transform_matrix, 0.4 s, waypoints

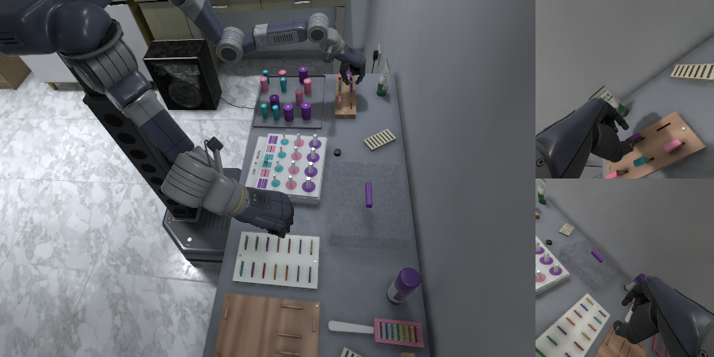R 438 -458 268, 0 0 -100, 99 16 0, 17, tips 15 24 124, 15 69 126, 6 44 74, -10 40 66, -21 39 60. L 644 195 84, 5 0 -100, -100 -1 -5, 7, tips 15 -31 124, 15 -63 125, 7 -43 74, -10 -40 66, -21 -39 59. Base. Camera 529 -756 881, -15 55 -82, 99 9 -12
right matrix: -0.157 0.988 0.000 0.438 0.988 0.157 -0.002 -0.458 -0.002 0.000 -1.000 0.268; gripper: 0.017; thumb: 0.015 0.024 0.124; index: 0.015 0.069 0.126; middle: 0.006 0.044 0.074; ring: -0.010 0.040 0.066; little: -0.021 0.039 0.060
left matrix: 0.006 -0.999 0.047 0.644 -1.000 -0.006 0.001 0.195 0.000 -0.047 -0.999 0.084; gripper: 0.007; thumb: 0.015 -0.031 0.124; index: 0.015 -0.063 0.125; middle: 0.007 -0.043 0.074; ring: -0.010 -0.040 0.066; little: -0.021 -0.039 0.059
base: 0.000 0.000 0.000

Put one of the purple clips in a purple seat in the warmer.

right matrix: -0.157 0.988 0.000 0.439 0.988 0.157 -0.001 -0.458 -0.001 0.000 -1.000 0.268; middle: 0.006 0.044 0.073
left matrix: 0.006 -0.999 0.047 0.644 -1.000 -0.006 0.001 0.195 -0.001 -0.047 -0.999 0.060; gripper: 0.008; middle: 0.007 -0.044 0.074; little: -0.021 -0.040 0.059
